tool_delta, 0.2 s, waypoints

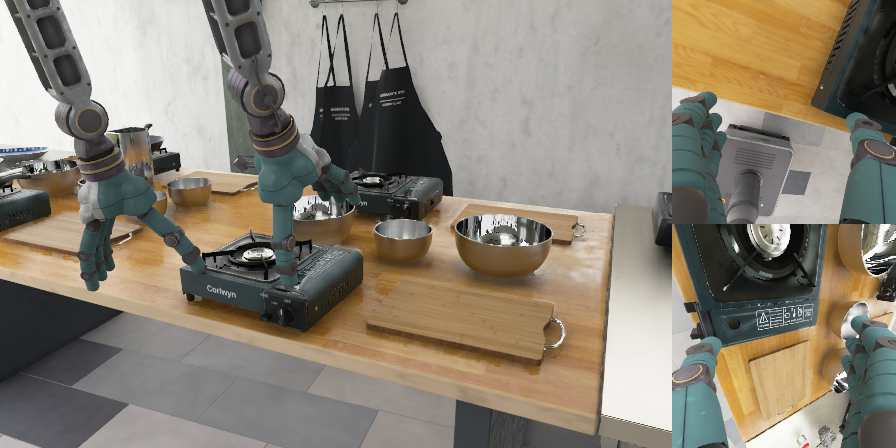R -52 398 1081, 24 88 41, 42 -48 77, 202, tips 0 -120 231, 37 117 235, 0 116 235, -37 116 235. L -427 488 1125, 16 97 19, 98 -13 -16, 202, tips 0 119 232, 37 -117 234, 0 -117 234, -37 -117 234. Camera 1337, -1 33 94, 100 2 0

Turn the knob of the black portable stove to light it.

R486478497501501500500t500500500i500500500m500500500r500500500 L494494510509499502492t500490504r500500500
